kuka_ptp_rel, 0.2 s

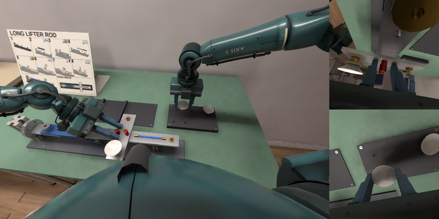R joints 109 35 -121 106 -80 67 81, 440 -150 94, 0 0 -100, -28 -96 0, 47. L joints 108 56 -126 119 -42 42 104, 344 105 119, -19 -69 -70, 96 -27 0, 28. Torso joints 422. Base. Head -10 50. Camera 104 -14 485, 63 -11 -77, -17 -98 0

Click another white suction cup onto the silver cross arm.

R: PTP_REL {A1 0.61, A2 -5.50, A3 2.81, A4 0.32, A5 1.77, A6 1.10, A7 5.62}
R: GRIP(36.7)
